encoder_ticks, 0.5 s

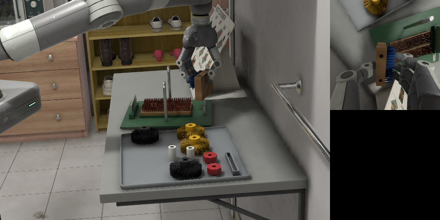R joints -21 68 67 55 -90 104 -140, 548 517 148, -3 -1 -100, -100 5 3, 40, tips 0 -32 175, 30 31 178, 0 31 178, -30 31 178. Torso joints 721. Camera 1124 -1166 690, -37 86 -35, 93 37 -5
1811,2821,2805,2672,1024,3235,451,40,0,-32,175,30,31,178,0,31,178,-30,31,178,721

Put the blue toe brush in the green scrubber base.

1798,2843,2806,2662,1013,3229,257,25,0,-6,165,30,15,174,0,15,174,-30,15,174,720
